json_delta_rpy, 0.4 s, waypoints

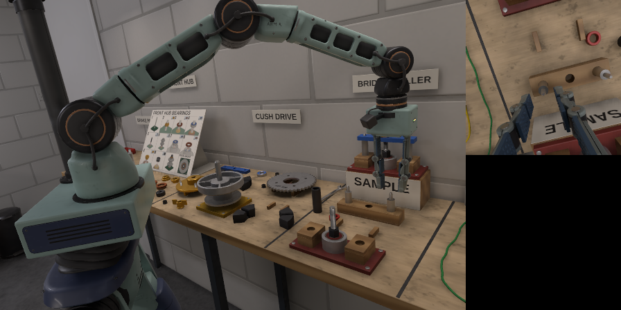R 682 2 108, -1 1 -100, -64 77 1, 37. Base. Camera 255 -687 436, 8 96 -27, 98 -12 -14

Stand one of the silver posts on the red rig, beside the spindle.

{"arm": {"position": {"x": -0.3, "y": -1.3, "z": -51.4}, "rotation": {"roll": 0.0, "pitch": -0.2, "yaw": 0.0}}}
